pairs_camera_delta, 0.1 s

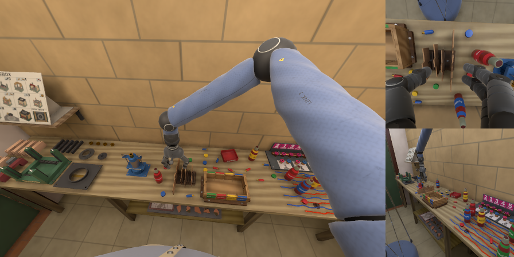R -104 226 842, 0 74 68, -99 -8 8, 71, tips 0 -54 177, 15 40 178, -15 40 178. Base. Head 13 43. Camera 1742, 0 -73 -68

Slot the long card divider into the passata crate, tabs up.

position x=-9 y=+23 z=+11 rotation rx=+0.5 ry=-0.5 rz=-0.4 grip=-20 thumb thumb_x=+0 thumb_y=+11 thumb_z=+0 index index_x=+0 index_y=-12 index_z=+0 middle middle_x=+0 middle_y=-12 middle_z=+0 | base forward=+0 left=+0 turn_left=+0.0
